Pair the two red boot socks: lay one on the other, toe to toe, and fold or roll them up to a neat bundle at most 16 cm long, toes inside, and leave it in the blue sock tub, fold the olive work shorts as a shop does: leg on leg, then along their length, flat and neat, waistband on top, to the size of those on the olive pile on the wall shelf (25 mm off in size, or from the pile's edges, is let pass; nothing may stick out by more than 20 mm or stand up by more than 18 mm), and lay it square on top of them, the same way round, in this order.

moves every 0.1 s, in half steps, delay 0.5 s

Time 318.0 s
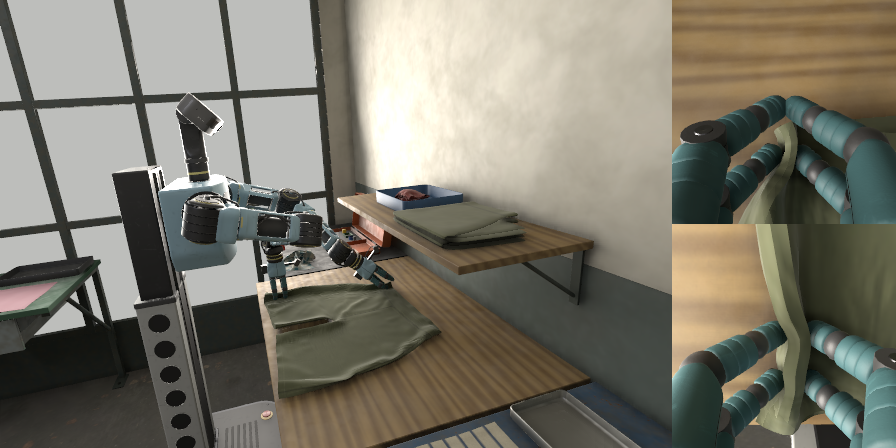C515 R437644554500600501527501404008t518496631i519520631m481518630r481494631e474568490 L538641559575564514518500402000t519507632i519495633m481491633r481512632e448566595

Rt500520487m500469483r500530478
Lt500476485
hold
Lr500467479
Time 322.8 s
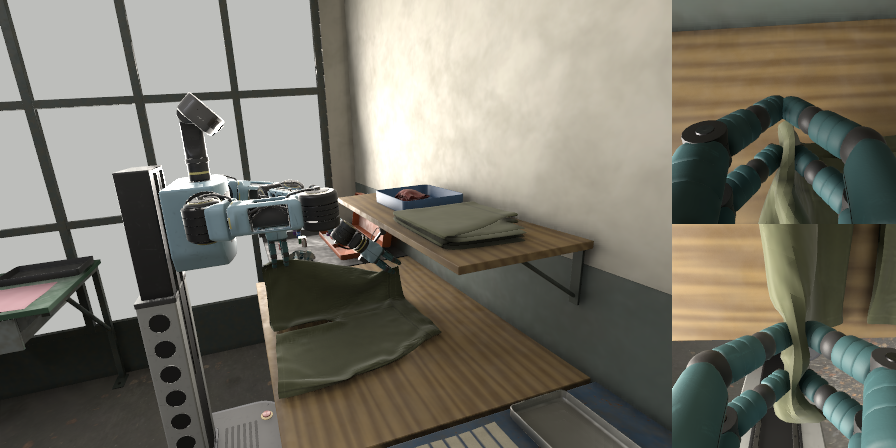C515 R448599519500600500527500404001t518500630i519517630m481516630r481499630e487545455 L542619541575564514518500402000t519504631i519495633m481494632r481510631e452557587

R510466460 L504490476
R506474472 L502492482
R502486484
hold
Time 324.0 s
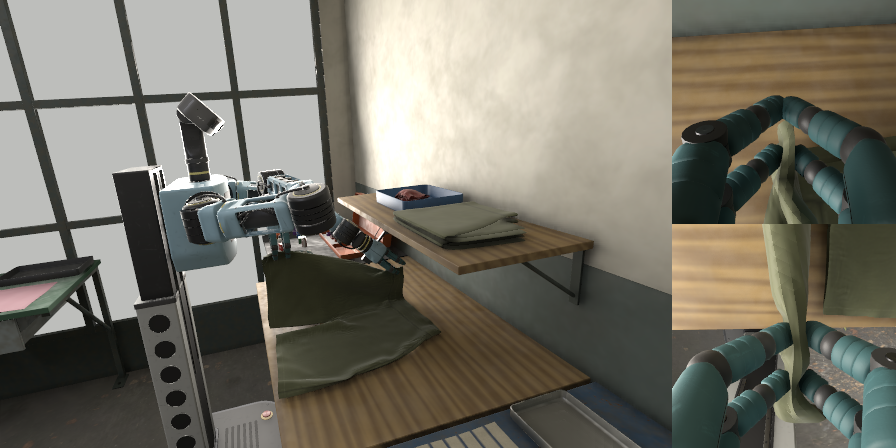C515 R452588506500600500527500404001t518500630i519517630m481516630r481499630e484540437 L545616533575564514518500402000t519504631i519495633m481494632r481510631e454557579

hold
hold
hold
hold
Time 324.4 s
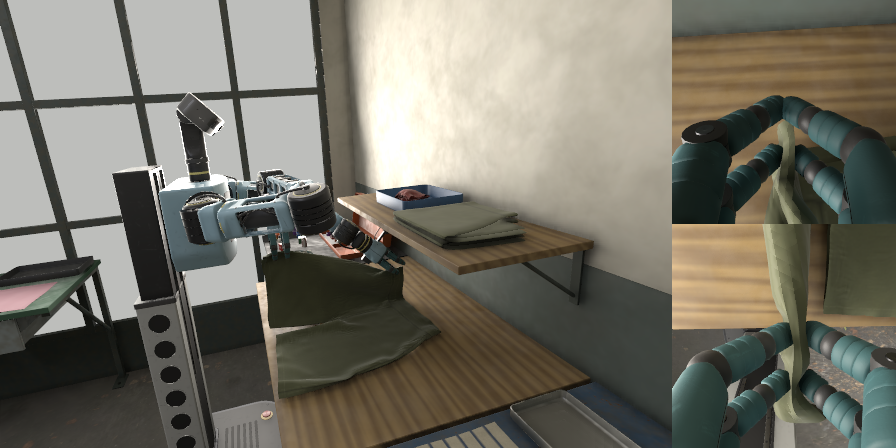C515 R451588506500600500527500404001t518500630i519517630m481516630r481499630e484540437 L544616533575564514518500402000t519504631i519495633m481494632r481510631e454557579

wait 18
L497498502
R497498502
R496498505 L496498505 B500499500
R495498508 L495498508 B500497500
R494500509 L495498510 B500496500
R495500510 L496498512 B500495500
R493498514 L495498515 B500493500
R492498517 L493498519 B500492500
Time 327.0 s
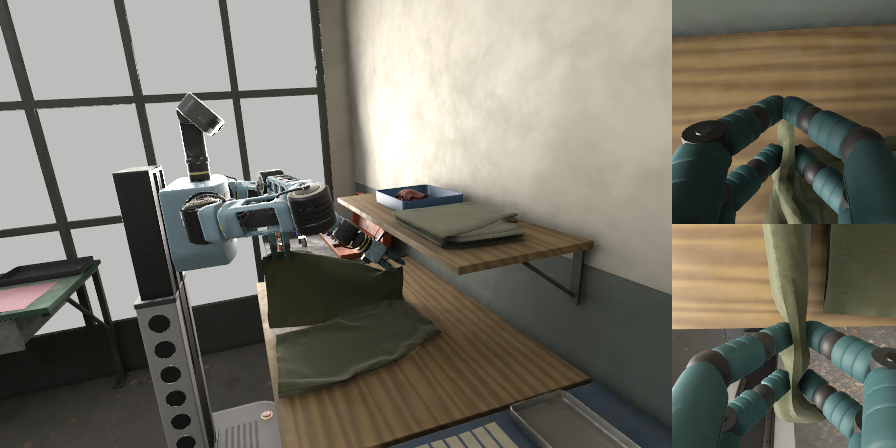C515 R451588506500600500527500404001t518500630i519517630m481516630r481499630e484540438 L544616533575564514518500402000t519504631i519495633m481494632r481510631e454557580

R491498520 L491500520 B501491500
R491498523 L491500523 B501490500
R489498526 L490500525 B501489500
R489500526 L490498528 B500488500
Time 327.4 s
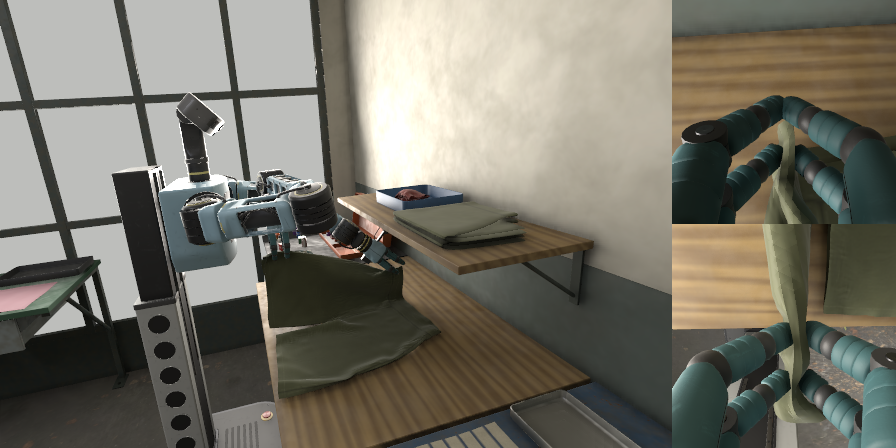C515 R451588506500600500527500404001t518500630i519517630m481516630r481499630e485540438 L544616533575564514518500402000t519504631i519495633m481494632r481510631e454556580

R486500530 L488498529 B500487500
R487498532 L487498532 B500486500
R486498533 L488500534 B501486500
R487498535 L488500536 B501485500
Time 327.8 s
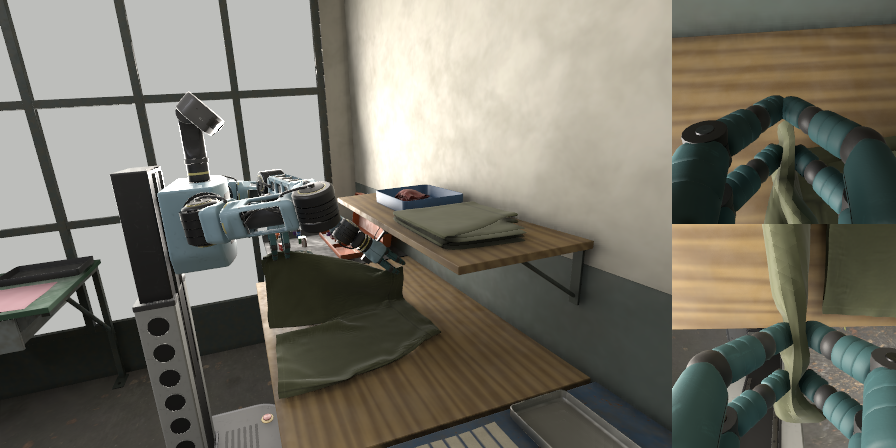C515 R452588505500600500527500404001t518500630i519517630m481516630r481499630e487540439 L544616532575564514518500402000t519504631i519495633m481494632r481510631e455556579

R486498538 L487500539 B501484501
R487498539 L486498540e488488534 B500483501
R485498539 L486498540 B500483500
R483498540 L486498540 B501483500
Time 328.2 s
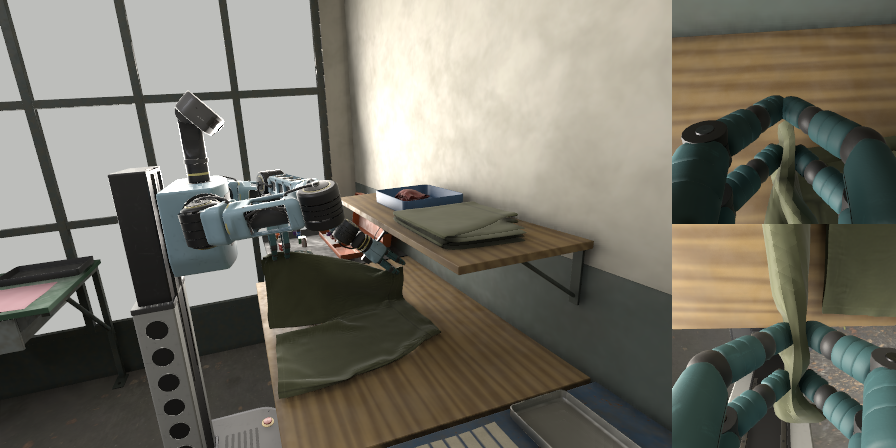C515 R451588505500600500527500404001t518500630i519517630m481516630r481499630e489539440 L544615532575564514518500402000t519504631i519495633m481494632r481510631e455555579

R484498541 L486498540 B501482500
R485500543 L487500542 B501482500
R486500540 L485500543 B500482500
R483498540 L484498541 B501482500
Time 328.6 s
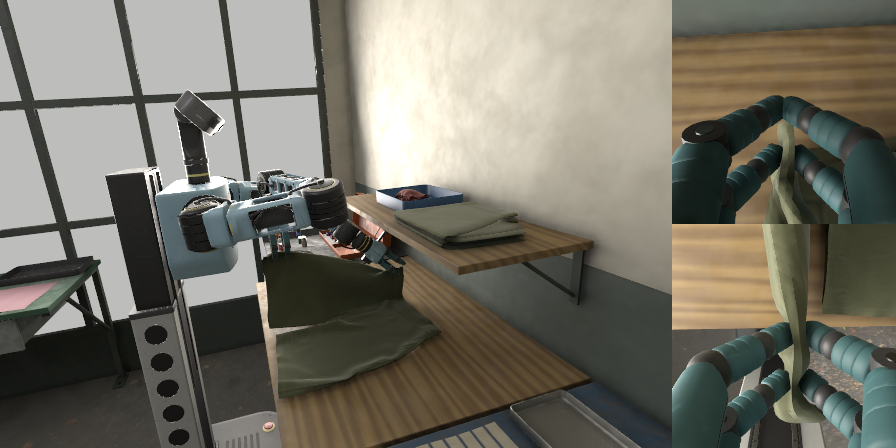C515 R452588505500600499527499404001t518500630i519517630m481516630r481499630e491539441 L545616533575564514518500402000t519504631i519495633m481494632r481510631e455554579

R484498541 L485498543 B501482500
R484498541 L487498542 B501482500
R486500540 L487500542 B500482500
R484498541 L486498540 B501482500
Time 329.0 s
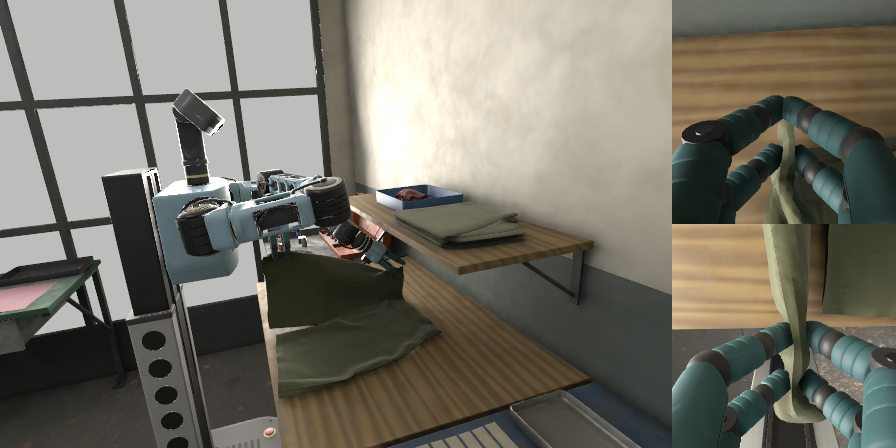C515 R452588505500600499527499404001t518500630i519517630m481516630r481499630e493538442 L545616532575564514518500402000t519504631i519495633m481494632r481510631e455553578

R485498539 L485498539 B501483500
R485498539 L486498538 B501483500
R486500538 L486500538 B500484500
R485498536 L487498535 B500485500
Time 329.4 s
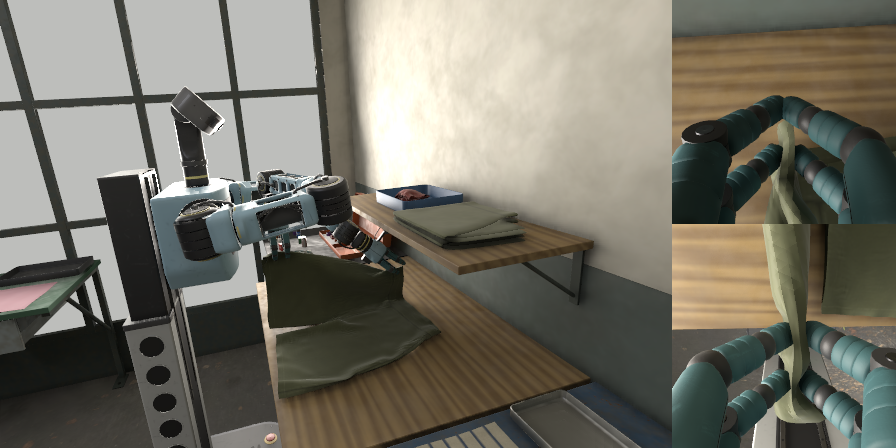C515 R452588505500600499527499404001t518500630i519517630m481516630r481499630e493538442 L545616532575564514518500402000t519504631i519495633m481494632r481510631e454552576

R486498533 L487498535 B500486501
R487498532 L488498534 B501486501
R488498529 L489500531 B501487500
R490498525 L491500527e489494512 B501488500
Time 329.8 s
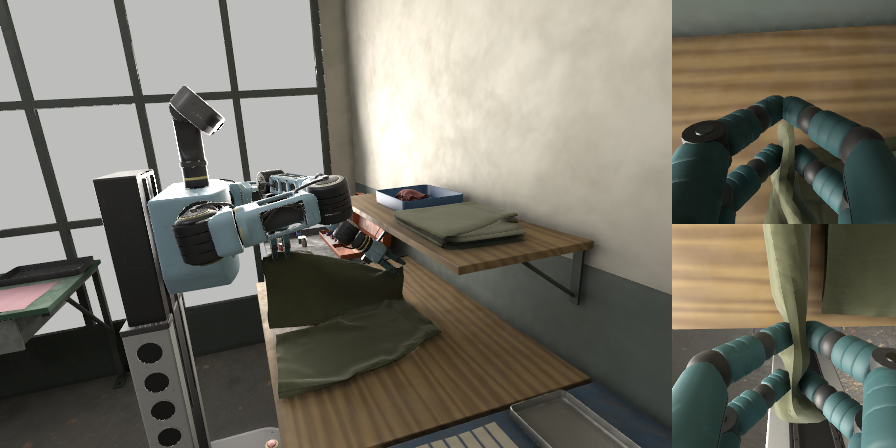C515 R452588505500600499527499404001t518500630i519517630m481516630r481499630e494537442 L545616532575564514518500402000t519504631i519495633m481494632r481510631e453552575

R491498523 L492500524 B500489500
R488498522 L491498523 B500489500
R489500519 L490498521 B500491500
R492500517 L492498517 B501492500
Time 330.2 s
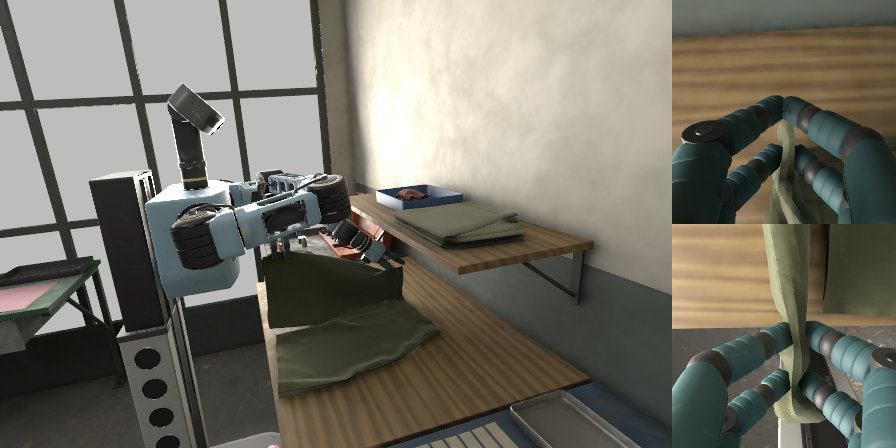C515 R451588506500600499527499404001t518500630i519517630m481516630r481499630e493537442 L544615533575564514518500402000t519504631i519495633m481494632r481510631e451551573

R495498515 L494498516 B501494500
R496498512 L496500512 B500494500
R495498508 L495498508 B500496500
R493498504 L496498505 B500497500
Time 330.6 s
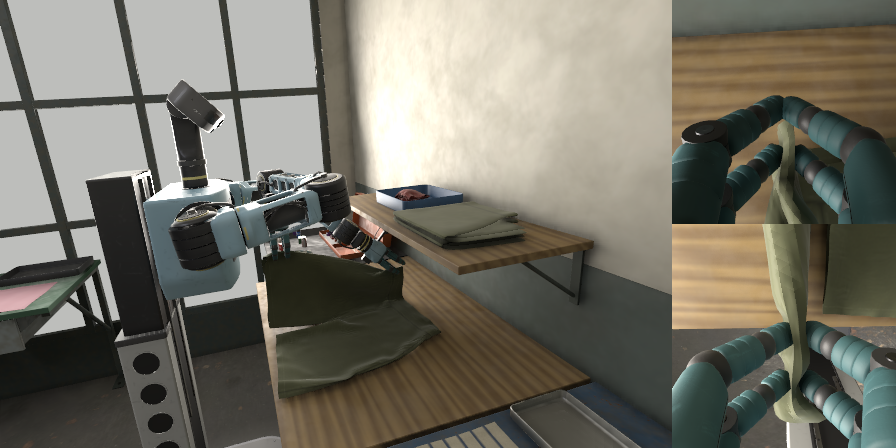C515 R451588506500600499527499404001t518500630i519517630m481516630r481499630e492536442 L544616533575564514518500402000t519504631i519495633m481494632r481510631e450550571

L497498502
hold
hold
hold
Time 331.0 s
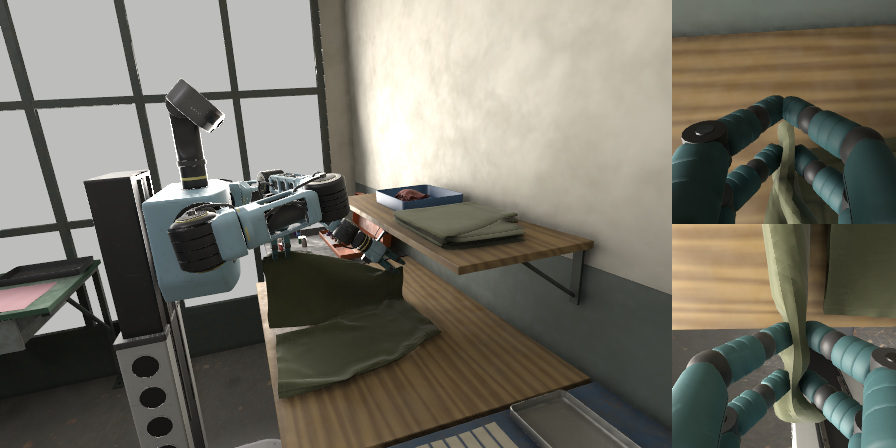C515 R452588506500600500527500404001t518500630i519517630m481516630r481499630e492536442 L544616533575564514518500402000t519504631i519495633m481494632r481510631e449550571

hold
hold
hold
hold
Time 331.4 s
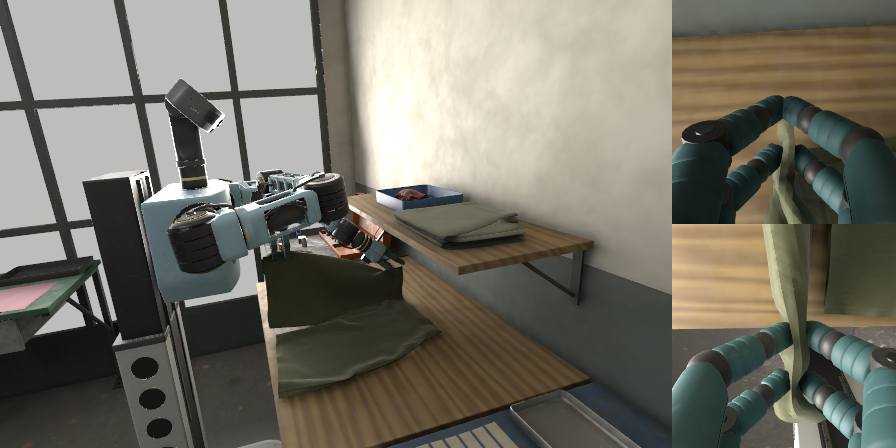C515 R451588506500600500527500404001t518500630i519517630m481516630r481499630e492536442 L544616533575564514518500402000t519504631i519495633m481494632r481510631e448550570

hold
R502494482 L502498484
R508488464 L506496470
R512484449 L509496456
R513484444 L512496452
R512486445501500502500 L511496450
R512488445503500501500 L510496453
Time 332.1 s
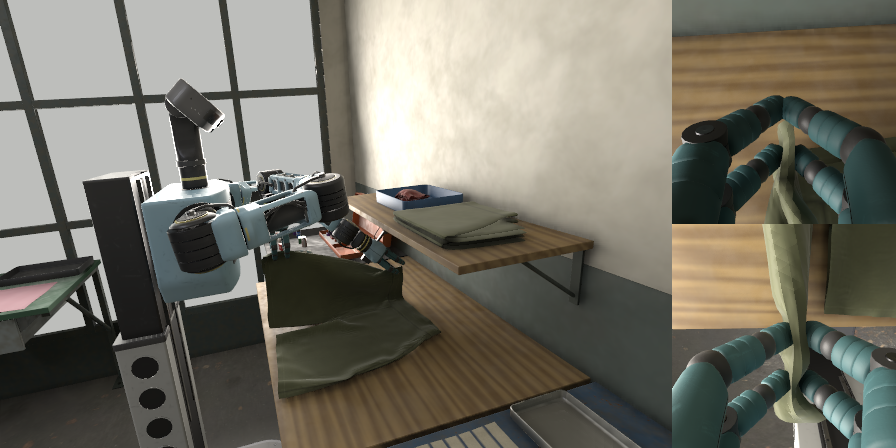C515 R451588506500600500527500404001t518500630i519517630m481516630r481499630e492536442 L544616534575564514518500402000t519504631i519495633m481494632r481510631e449550570

R512492445506500501500 L510496453
R513496444508500502500 L510498453
R513498444508500502500 L512498452
R512498445508500502500 L512500456
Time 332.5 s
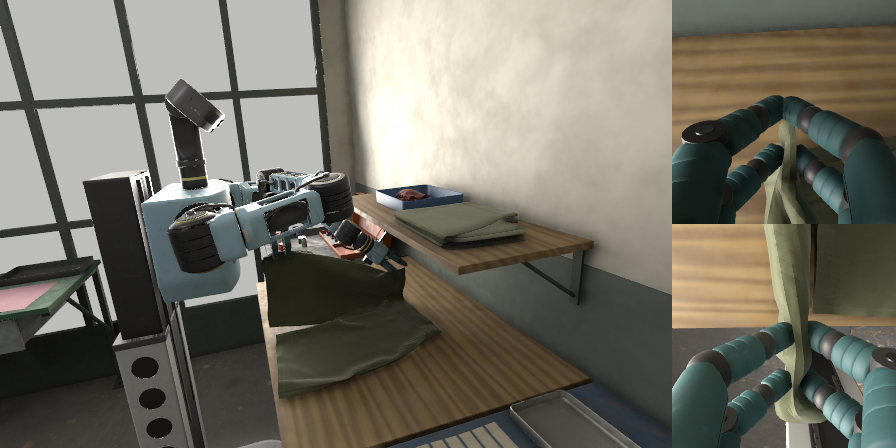C515 R453587500500600500527500404001t518500630i519517630m481516630r481499630e495535436 L546615528575564514518500402000t519504631i519495633m481494632r481510631e452550567

R506498461 L507500467
hold
R498500494
hold
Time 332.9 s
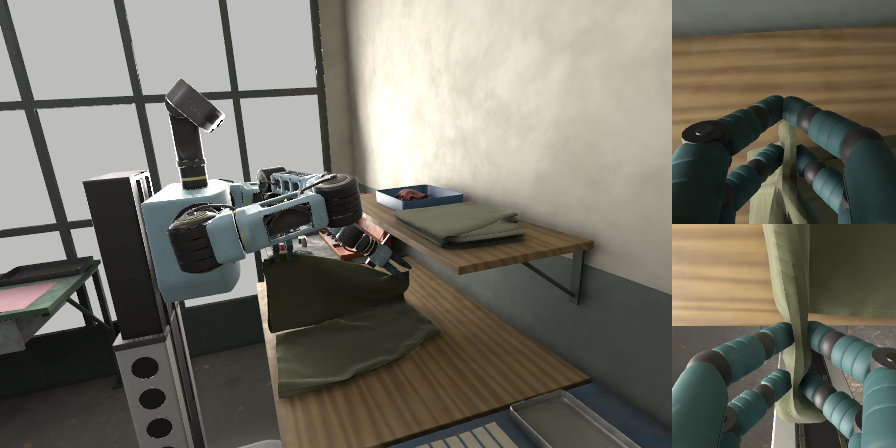C515 R456585491499600503527503404001t518500630i519517630m481516630r481499630e499535427 L547615521575564514518500402000t519504631i519495633m481494632r481510631e456551563

hold
hold
R498498497
hold
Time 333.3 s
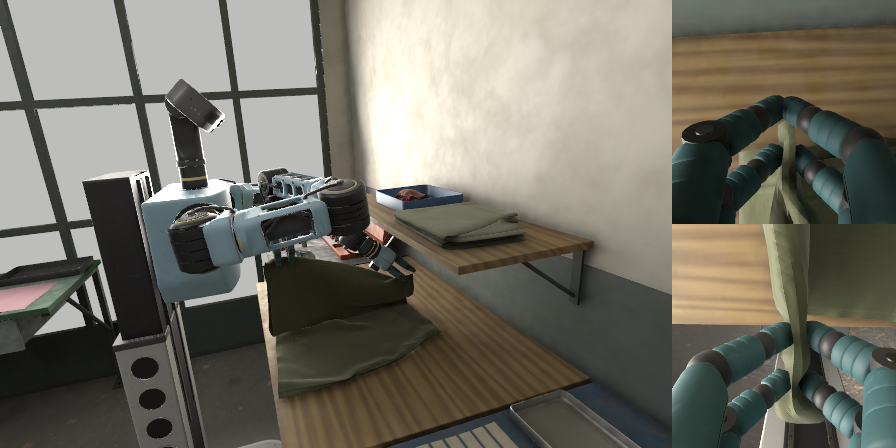C515 R457585484498600507527508404001t518500630i519517630m481516630r481499630e501537418 L549615515575564514518500402000t519504631i519495633m481494632r481510631e458552559

L501498497
hold
hold
hold
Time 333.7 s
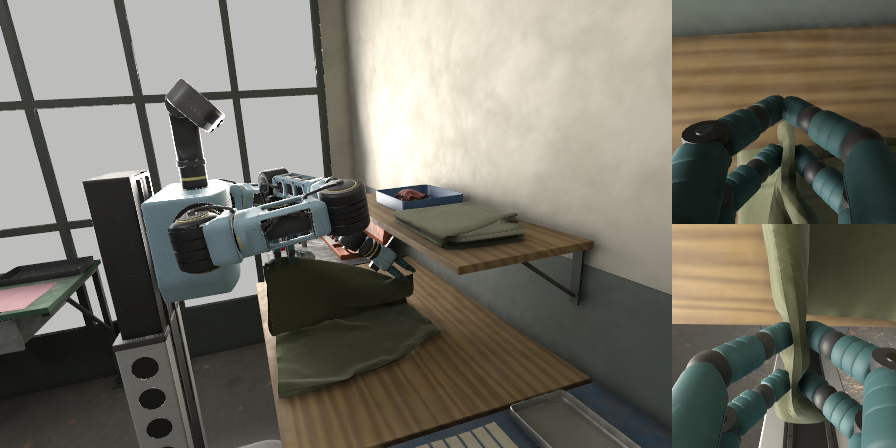C515 R457585484498600507527507404001t518500630i519517630m481516630r481499630e501537418 L549615515575564514518500402000t519504631i519495633m481494632r481510631e459552559

hold
hold
hold
hold
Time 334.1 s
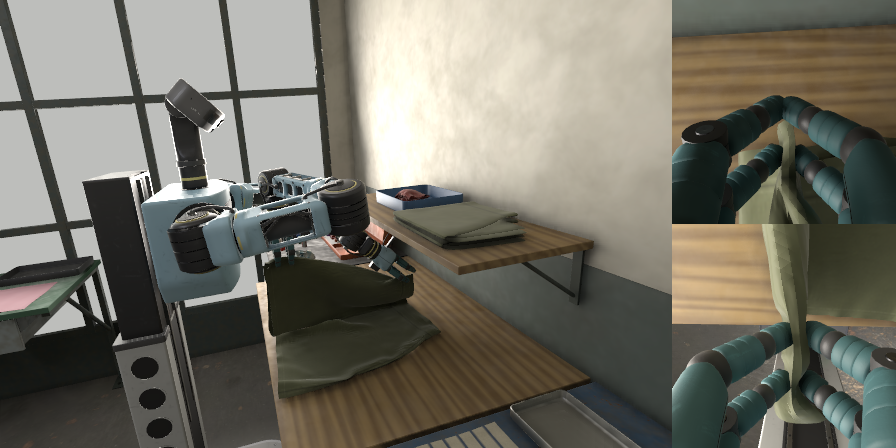C515 R457585484498600507527507404001t518500630i519517630m481516630r481499630e501537418 L549615515575564514518500402000t519504631i519495633m481494632r481510631e459552559

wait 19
R495500508 L498502501
R494502516 L498504501
R491504523 L497506502
R489504524 L497506502
R489504524 L498506501
R491504523 L501504497
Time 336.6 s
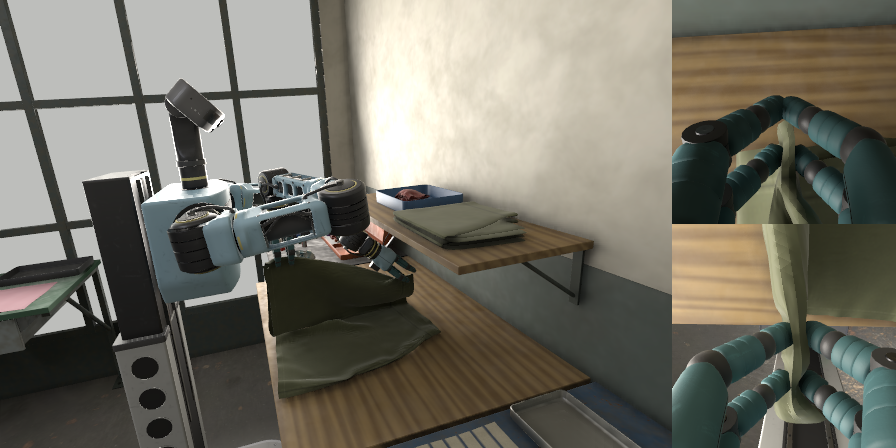C515 R457585484498600507527507404001t518500630i519517630m481516630r481499630e501537418 L549615514575564514518500402000t519504631i519495633m481494632r481510631e459552558

R494510516501500502500 L501504494
R495516508503500501500 L500504493
R497522502504500502500 L500506493
R498524497506500501500
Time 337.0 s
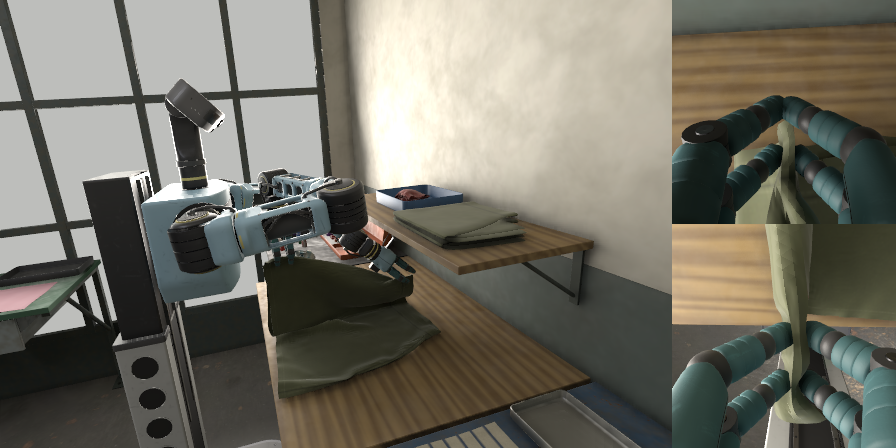C515 R456586488498600507527507404001t518500630i519517630m481516630r481499630e500537421 L549616515575564514518500402000t519504631i519495633m481494632r481510631e458553559

R498526497 L500504493
R500524496504500500500 L498504494
R498518497 L498504494
hold
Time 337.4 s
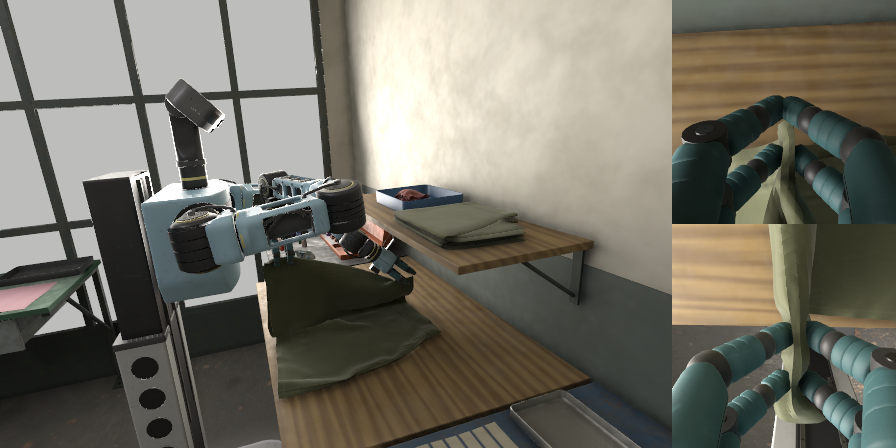C515 R456588491498600507527507404001t518500630i519517630m481516630r481499630e500538424 L549617514575564514518500402000t519504631i519495633m481494632r481510631e459553558

L499500498
hold
hold
hold
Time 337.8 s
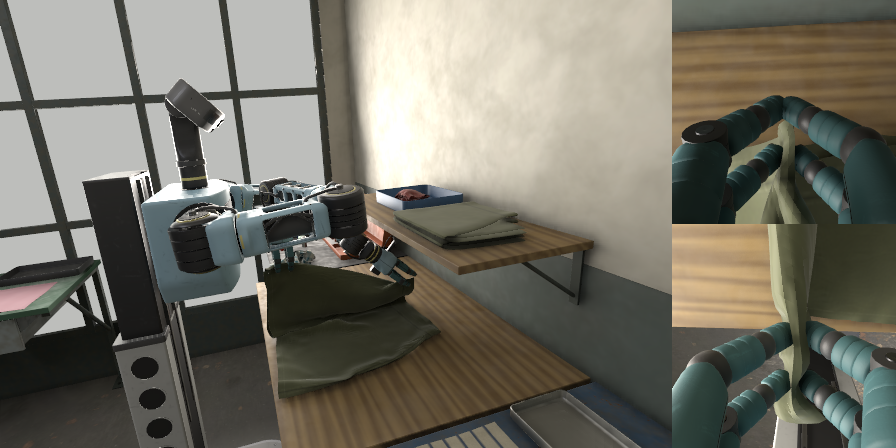C515 R456592491497600510527510404001t518500630i519517630m481516630r481499630e500540423 L550618514575564514518500402000t519504631i519495633m481494632r481510631e459554557

hold
R500498496
hold
hold
R499500498
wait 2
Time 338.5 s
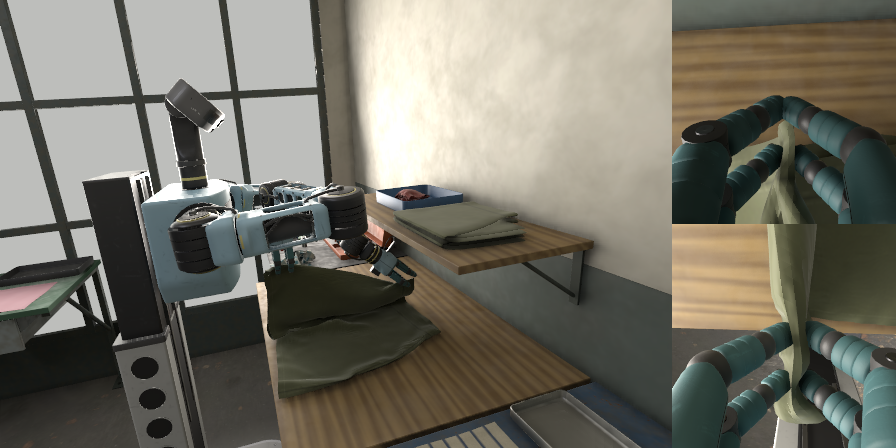C515 R456593490497599510527510404001t518500630i519517630m481516630r481499630e500540422 L550619513575564514518500402000t519504631i519495633m481494632r481510631e459554557

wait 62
R502500482499500503500 L500500493
R507500467499500506500 L502502484
R510502453498500508500 L505502478e513498480
R511502447497500509500 L505502475
R511502447495500508500 L504502476
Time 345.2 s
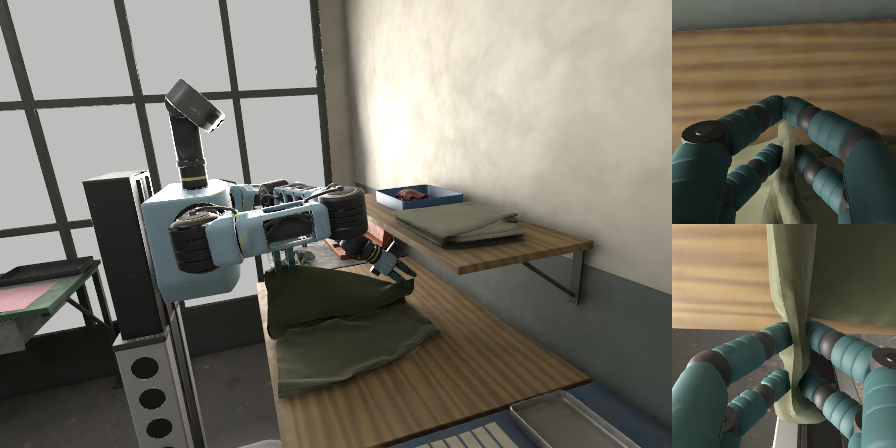C515 R456593490497599510527510404001t518500630i519517630m481516630r481499630e500540422 L550619513575564514518500402000t519504631i519495633m481494632r481510631e459554557

R511502447495500508500 L502504477
R512502449495500508500 L503504479
R512504449495500508500 L505502478
R512504449495500508500 L505502478
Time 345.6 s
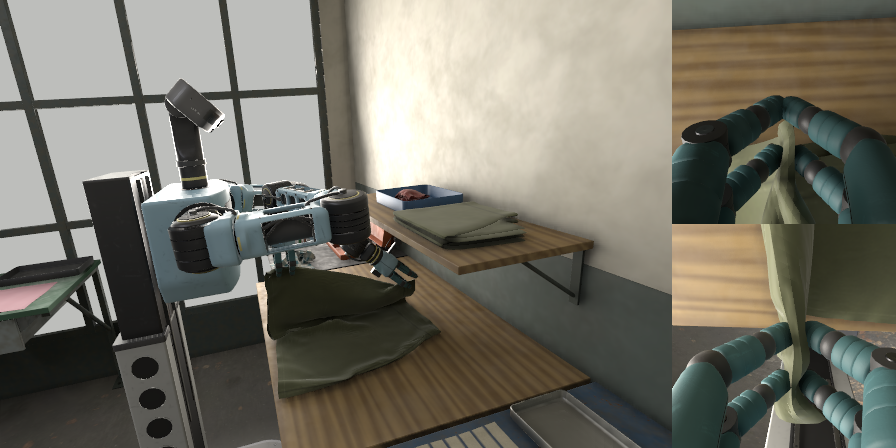C515 R457594485494599509526511404001t518500630i519517630m481516630r481499630e501541417 L550619511575564514518500402000t519504631i519495633m481494632r481510631e460555556

R511506450495500508500 L505502478
R510514453498500508500 L503504479500502500500
R509522456499500510500 L503506479
R509528456500500512500 L503508479499504498500
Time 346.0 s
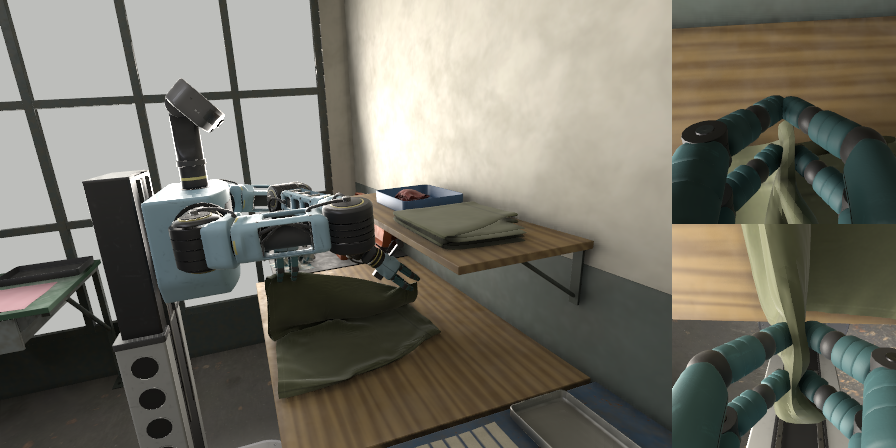C515 R459594477489599507526510404001t518500630i519517630m481516630r481499630e503543408 L551620508575564514518500402000t519504631i519495633m481494632r481510631e462555553

R511528457502502511500 L504510481
R509530459502502511500 L504510481500504500500
R509530459501502509500 L504510481500504500500
R509530459499500510500 L502510482500504500500
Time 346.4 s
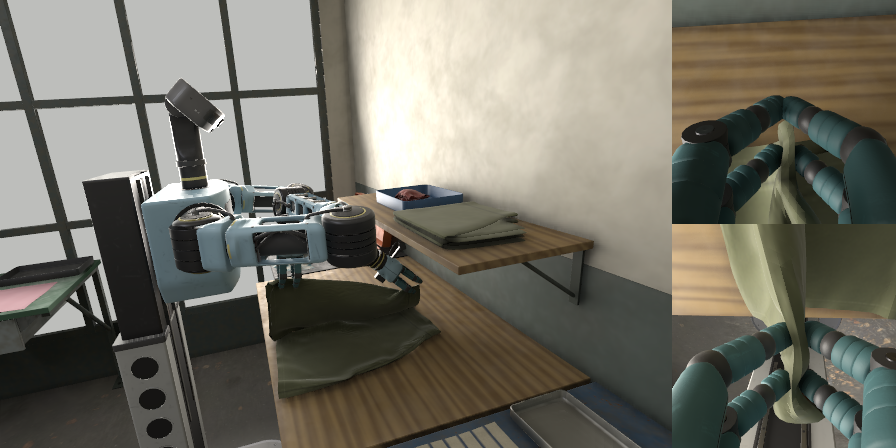C515 R461596469485599506525510404001t518500630i519517630m481516630r481499630e502545398 L552620504575564514518500402000t519504631i519495633m481494632r481510631e463556550

R509530459501500509500 L502510482
R508530461502500511500 L502510482500504500500
R507532460504502509500 L502510482500504500500
R507534462507502507500 L502512482500504500500
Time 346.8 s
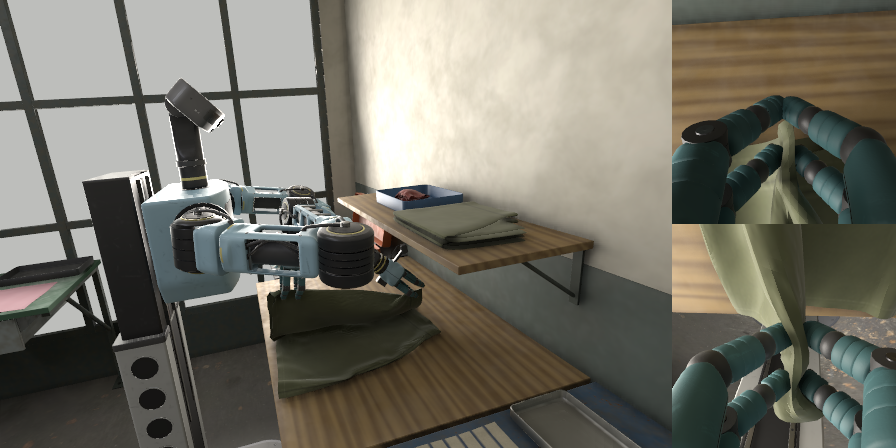C515 R463601462479597507524513404001t518500630i519517630m481516630r481499630e500550387 L553622501576564512516500401000t519504631i519495633m481494632r481510631e464557547

R506538465510504505500 L502512482499504498500
R507540467512504504500 L504512483
R505540468515504505500 L502512484500504500500
R505540468515504505500 L503514486500504500500
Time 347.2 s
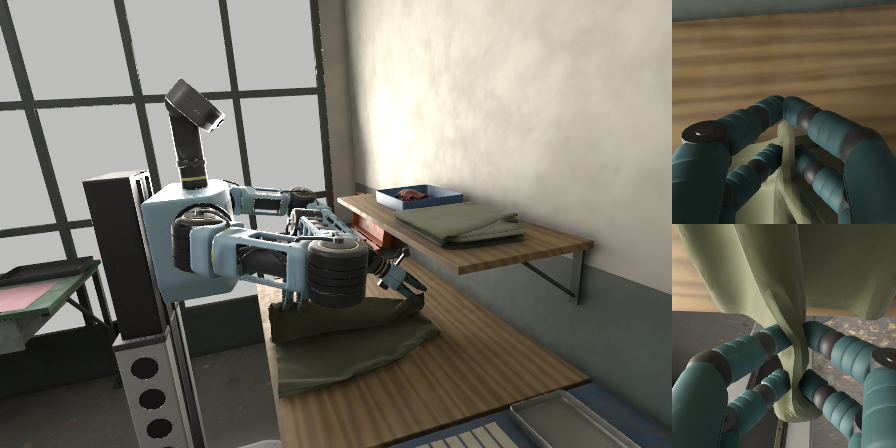C515 R465606455473596508523515404001t518500630i519517630m481516630r481498630e496553377 L554624498576564511514500401000t519504631i519495633m481494632r481510631e465558544

R505540468515504505500 L502514484
R505542468514504503500 L502514484500504500500
R505540471514504503500 L503512486
R503528479 L501508490
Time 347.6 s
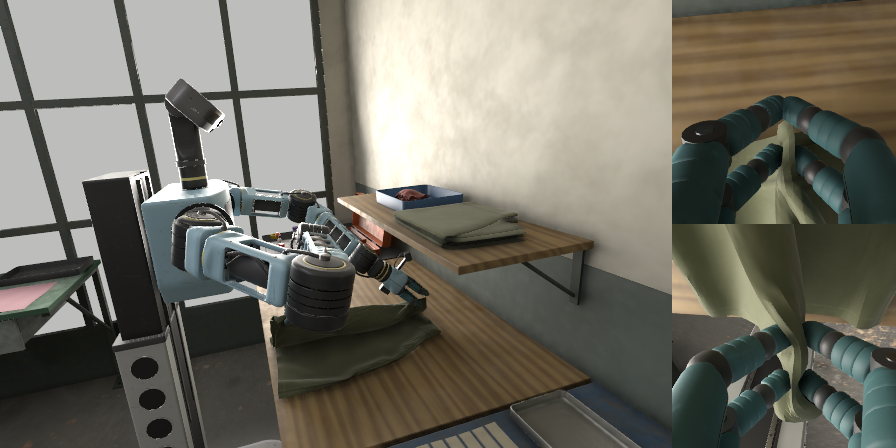C515 R466612449470594515520521404001t518500630i519517630m481516630r481498630e490556367 L555626495576564509512500401000t519504631i519495633m481494632r481510631e466560542

Rr500529478 L500504496
hold
hold
hold
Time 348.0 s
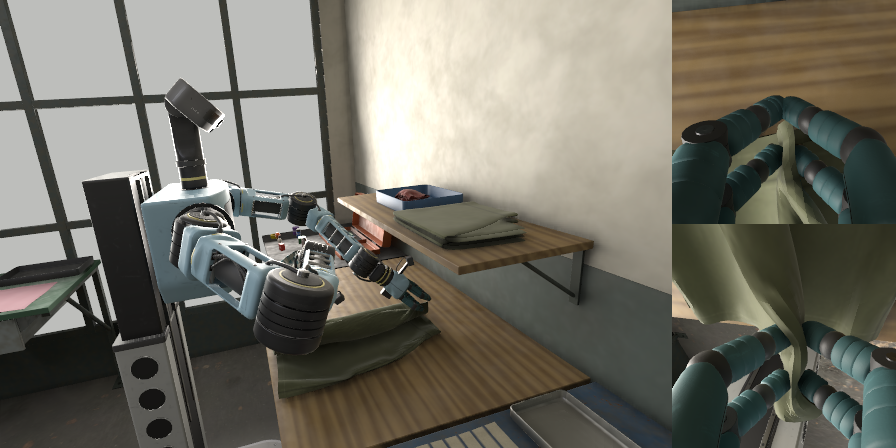C515 R468619444468592523517530406001t518500630i519517630m481516630r481498631e481557357 L556629492576565508510500401000t519504631i519495633m481494632r481510631e466562539

hold
hold
hold
R498498504
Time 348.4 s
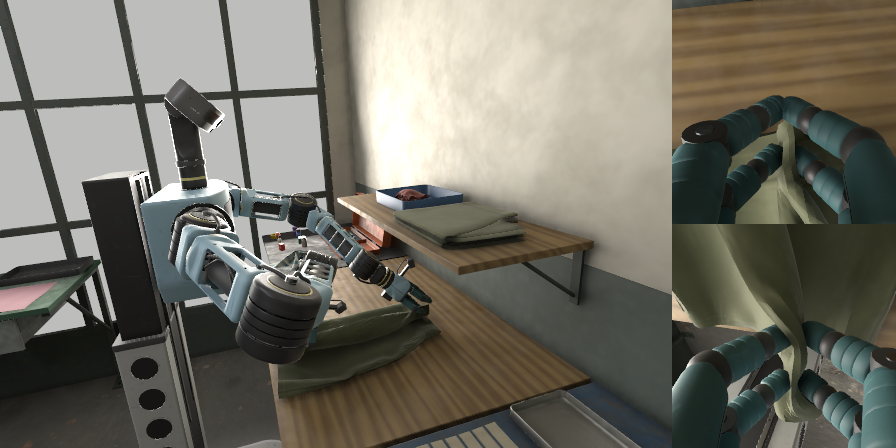C515 R468622442467591526516533407001t518500630i519517630m481515630r481498631e477557353 L556630491576565507510500400000t519504631i519495633m481494632r481510631e467563538

L498498504
hold
R497498502
hold
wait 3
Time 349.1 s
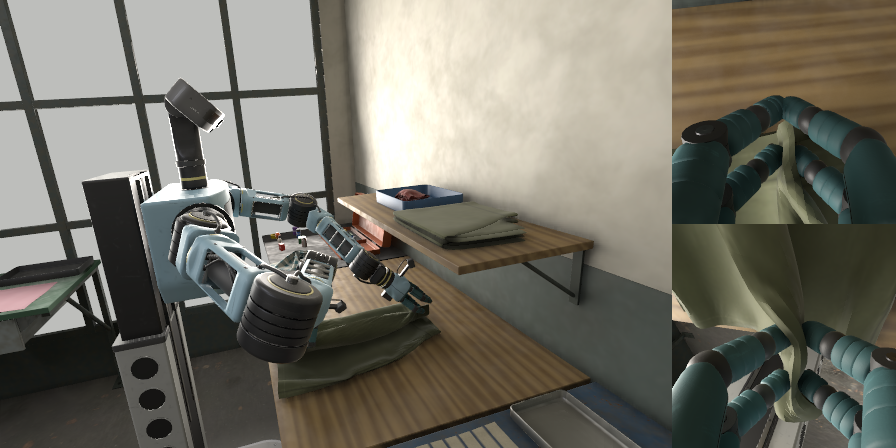C515 R468622443468591526516533407001t518500630i519517630m481515630r481498631e477557354 L556630491576565507510500400000t519504631i519495633m481494632r481510631e467563538

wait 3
R494482513494498499500 L495492508
R490466528489496498500 L493484514
R488450541485496495500 L493478522501498497500
R487446546485496495500 L492478524
R486446545485496495500e561484572 L492478524499496498500
R486446545483496496500 L493478522
R487446542485496495500 L493478522500496500500
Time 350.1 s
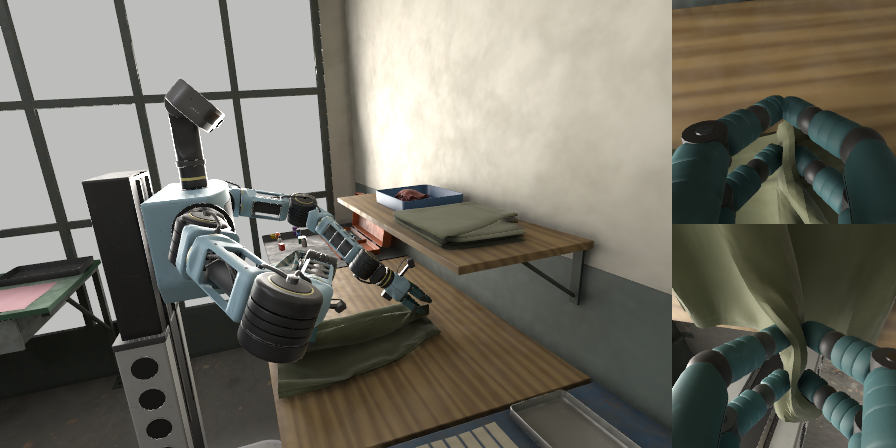C515 R468621443468591526516532407001t518500630i519517630m481515630r481498631e478557354 L556630491576565507510500400000t519504631i519495633m481494632r481510631e466562538

R486446545487496494500 L493478522
R486448545490496492500 L492478524502496499500
R486450548493498490500 L490480525500496500500
R484450549495498489500 L490482525500496500500
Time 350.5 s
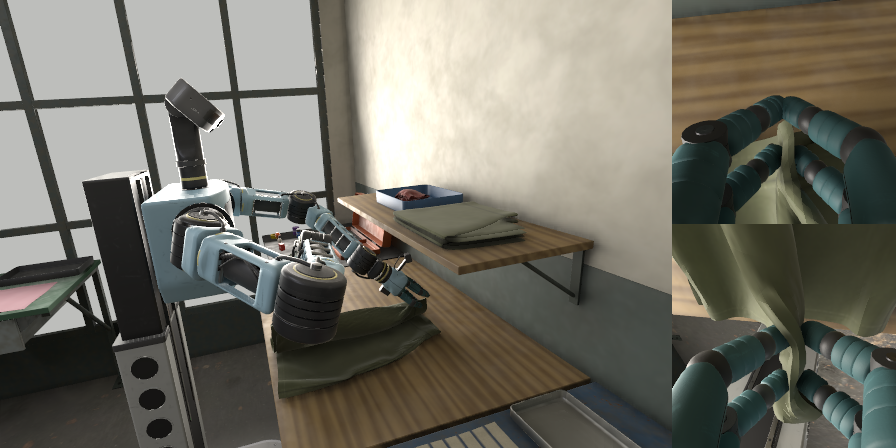C515 R466613449469594518519524405001t518500630i519517630m481516630r481498631e487557364 L555627495577564508511500401000t519504631i519495633m481494632r481510631e466560542

R487452549497498488500 L490482525500496500500
R485452550500498488500 L490482525500496500500
R487452549500498488500 L490482525500496500500
R486450548500500488500 L490482525500496500500
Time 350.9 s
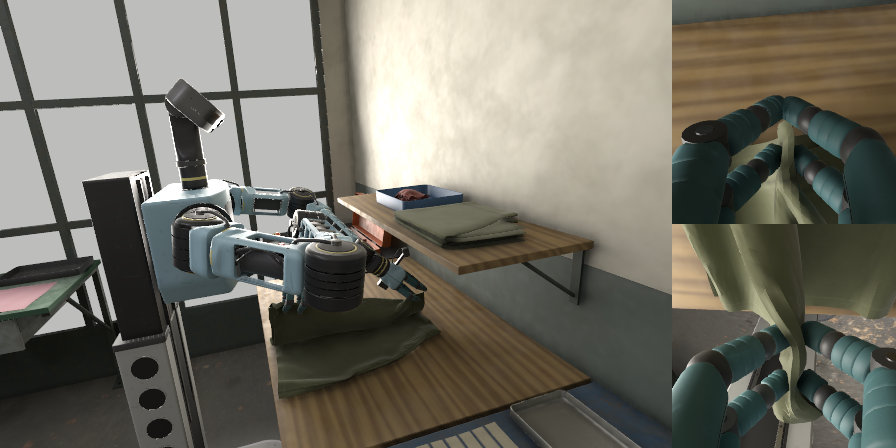C515 R465604456472596509522516404001t518500630i519517630m481516630r481498630e496553377 L554623498576564510513500401000t519504631i519495633m481494632r481510631e465558546

R484452549497500488500 L490482525500496500500
R483462554499500487500 L491484527
R480476558500500488500 L491486527
R481486562502500489500 L491490530500498500500e492488517
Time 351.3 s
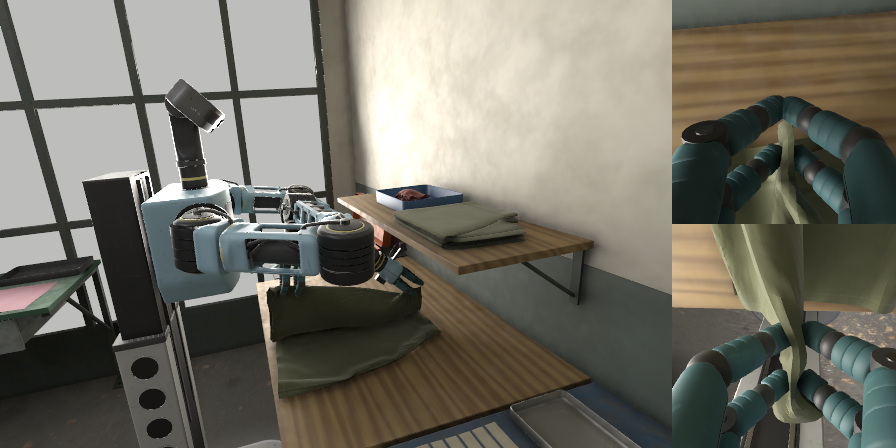C515 R463597464479597506524512404001t518500630i519517630m481516630r481498630e501548389 L552620502576564511515500401000t519504631i519495633m481494632r481510631e463556549

R479490564502500489500 L490492528
R479490564504500488500 L490494528
R479492564504500488500 L490494528
R481496560502498489500 L490496525
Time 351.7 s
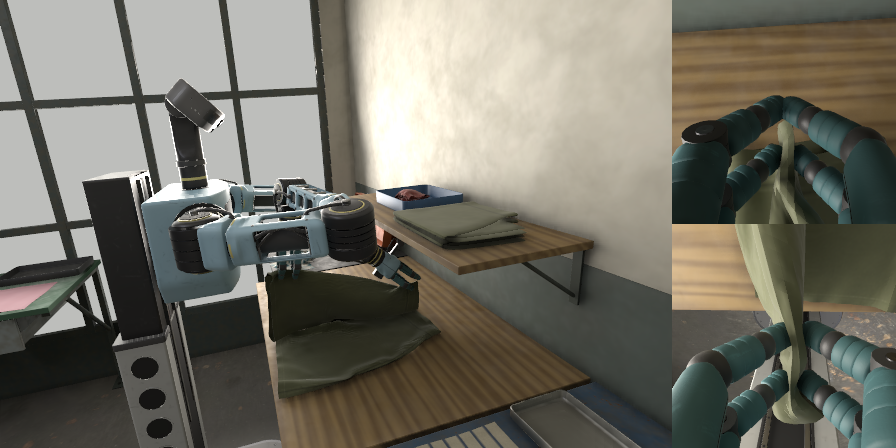C515 R461589472485599505525509404001t518500630i519517630m481516630r481498630e502542402 L551618506576564513517500401000t519504631i519495633m481494632r481510631e462555553

R483506551503500491500 L493500522
R488526534 L497508509
R493542514505500497500 L499516498
R496538500 L502514492
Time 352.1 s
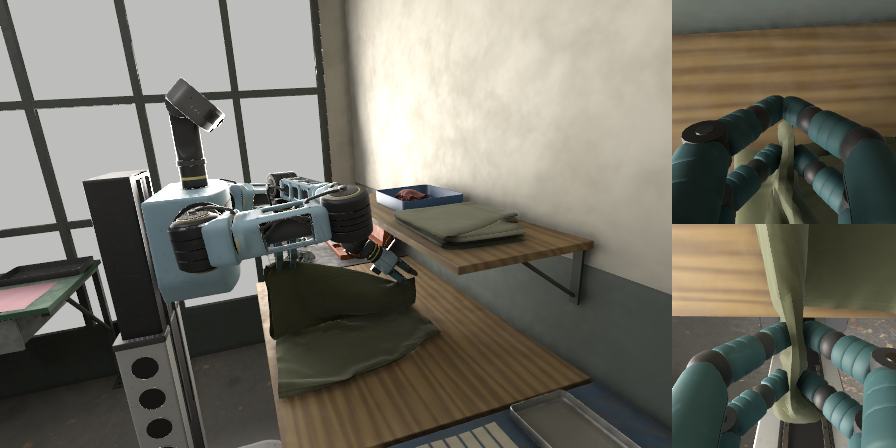C515 R458587483492599506526508404001t518500630i519517630m481516630r481499630e502538415 L550616511576564513518500402000t519504631i519495633m481494632r481510631e460553556

hold
L500502496
hold
hold
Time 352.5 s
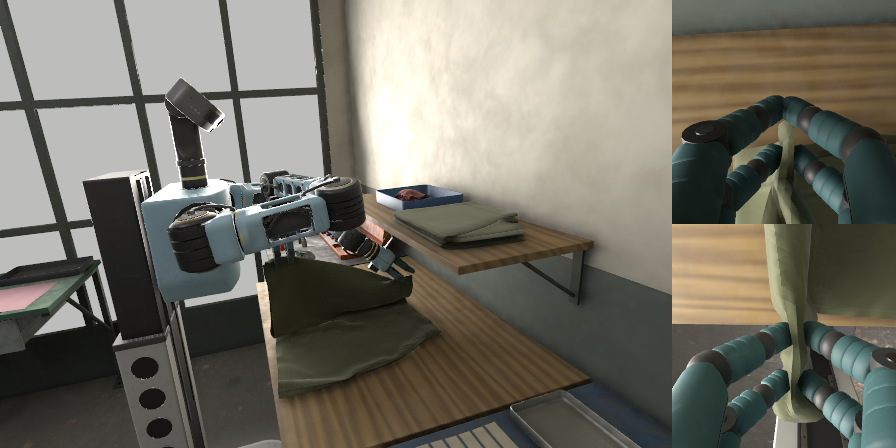C515 R456588492497600507526507404001t518500630i519517630m481516630r481499630e499537425 L549616515576564513518500402000t519504631i519495633m481494632r481510631e458552559

hold
hold
R501500497
hold
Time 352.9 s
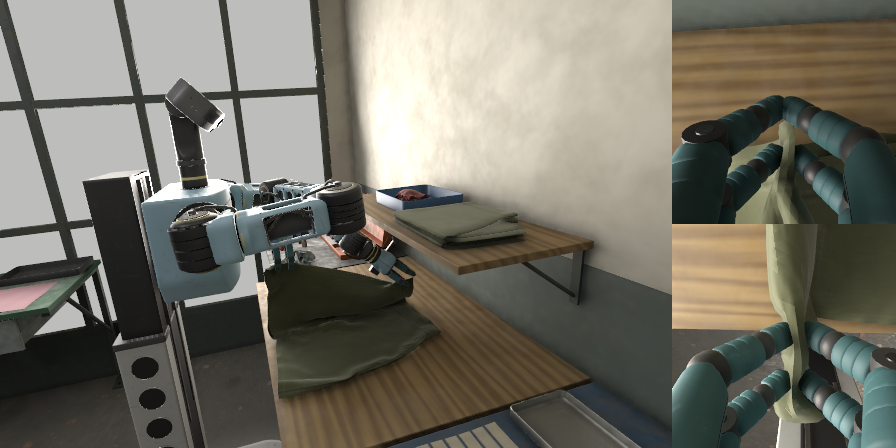C515 R455593492497600508527509404001t518500630i519517630m481516630r481498630e499539425 L549618514576564513518500402000t519504631i519495633m481494632r481510631e459554558

L499498498
hold
hold
hold
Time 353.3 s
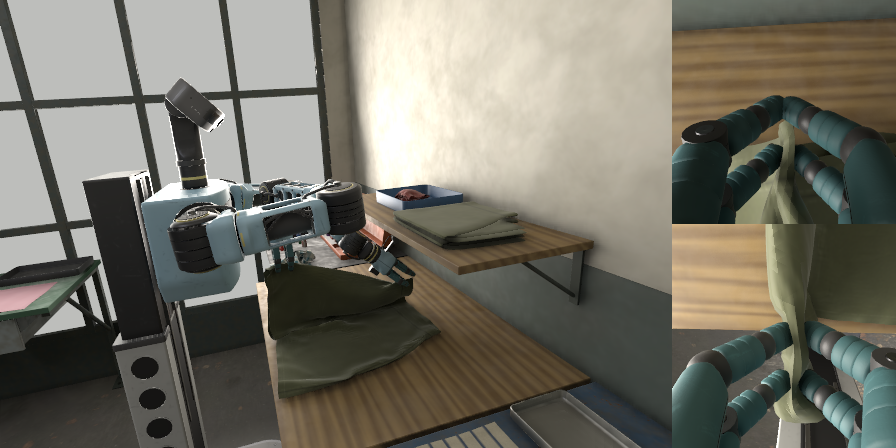C515 R455593492497600508527509404001t518500630i519517630m481516630r481498630e500539425 L549618514576564513518500402000t519504631i519495633m481494632r481510631e459554558

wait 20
R498488501 L497496499
R496476505 L497492502
R495468508 L496488505
R495466510 L495488508
R495466510 L495488508
R496466512 L495488508
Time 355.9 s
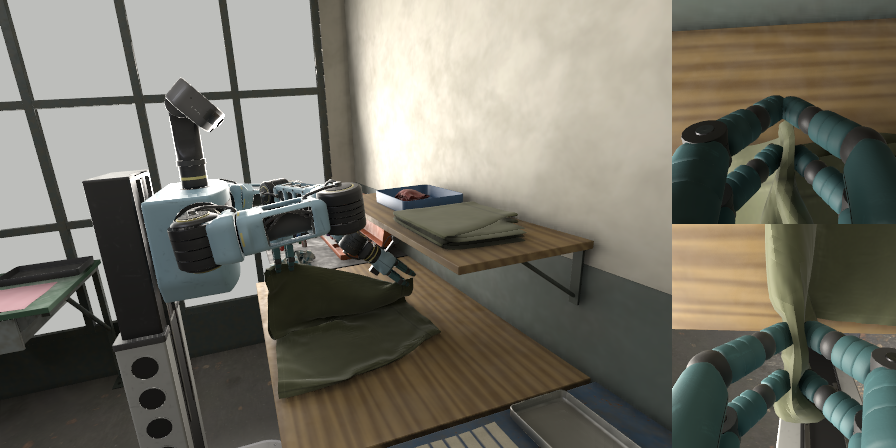C515 R456593492497600508527509404001t518500630i519517630m481516630r481498630e500539425 L549618514576564513518500402000t519504631i519495633m481494632r481510631e459554558

R492476517503500501500 L497490509
R491488523 L497492509
R493496519504500500500 L497496507
hold
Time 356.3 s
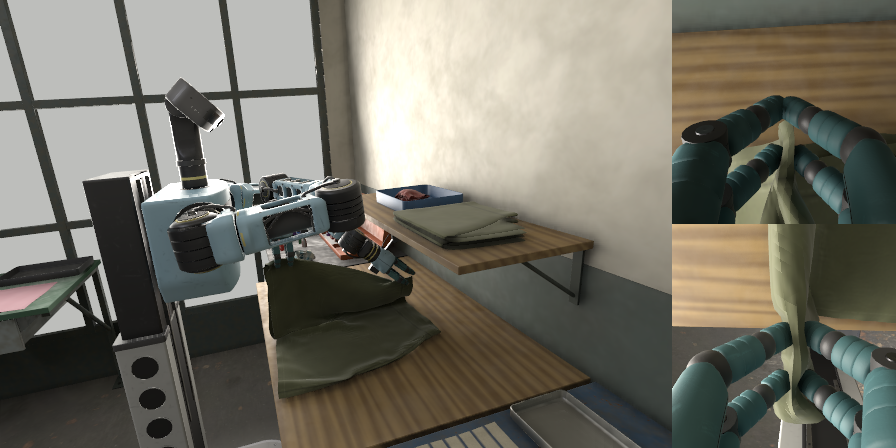C515 R455589494497600508527509404001t518500630i519517630m481516630r481498630e499537426 L549617515576564514518500402000t519504631i519495633m481494632r481510631e458553559

hold
hold
hold
R497500499
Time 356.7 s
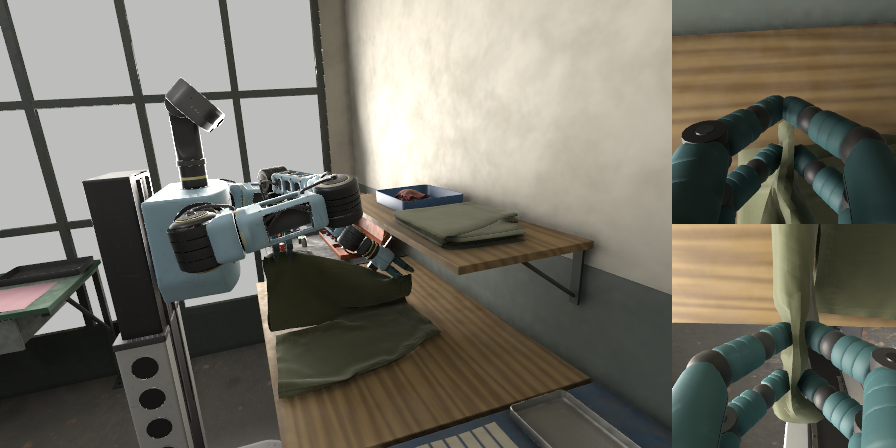C515 R455585497497600509526510404001t518500630i519517630m481516630r481498630e498535428 L548616517576564513518500402000t519504631i519495633m481494632r481510631e457552561

hold
hold
hold
R498498497
